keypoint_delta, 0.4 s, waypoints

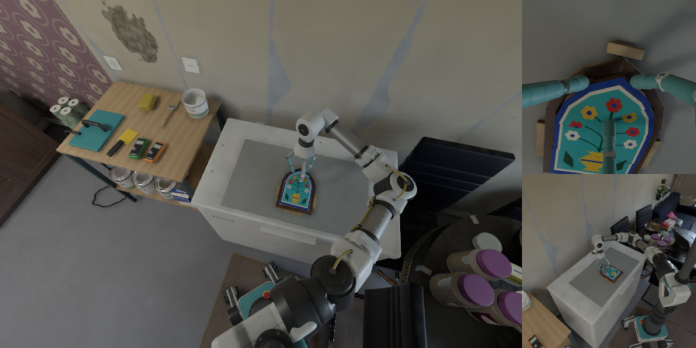R 176 890 479, 1 99 -15, 85 -9 -52, 54, tips 0 -32 200, 29 17 200, -29 17 200. Base. Camera 930, 0 88 47, 100 0 0

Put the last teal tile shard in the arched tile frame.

R500501500495501502503500497t500497500i503501500m498501500 B500500501
